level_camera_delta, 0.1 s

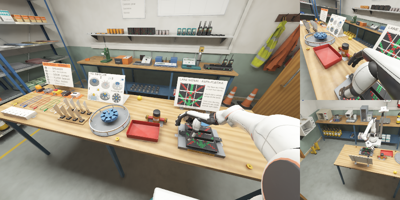R 213 540 410, -42 90 -11, -32 -4 95, 96, tips 21 2 177, 34 117 178, 9 121 178, -14 57 94, -30 56 85. Base. Camera 656, 0 59 81, 100 0 0

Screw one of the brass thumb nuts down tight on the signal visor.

R448501502503468496479t500511500i500488500m500488500r500500500l500500500 B500500500
